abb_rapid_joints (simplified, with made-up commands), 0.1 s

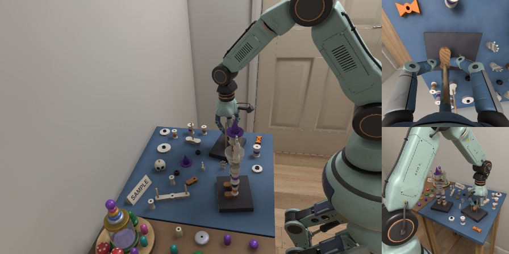R joints 16 21 110 6 43 -67, 409 -113 880, -5 4 -100, 69 73 0, 17, tips 0 -19 146, 15 8 147, -12 6 147. Torso joints 225. Base. Camera 303 760 1549, 23 -78 -59, -97 -23 -8
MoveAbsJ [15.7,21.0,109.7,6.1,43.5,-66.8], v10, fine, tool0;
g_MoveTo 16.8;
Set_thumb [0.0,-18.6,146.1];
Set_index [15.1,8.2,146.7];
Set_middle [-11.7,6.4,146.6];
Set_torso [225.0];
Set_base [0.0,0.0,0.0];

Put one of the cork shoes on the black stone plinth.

MoveAbsJ [15.8,22.2,109.9,6.2,41.9,-67.0], v100, fine, tool0;
g_MoveTo 1.5;
Set_thumb [0.0,-13.5,144.7];
Set_index [9.0,2.2,143.1];
Set_middle [-9.1,5.7,145.6];
Set_base [-0.1,0.2,0.0];
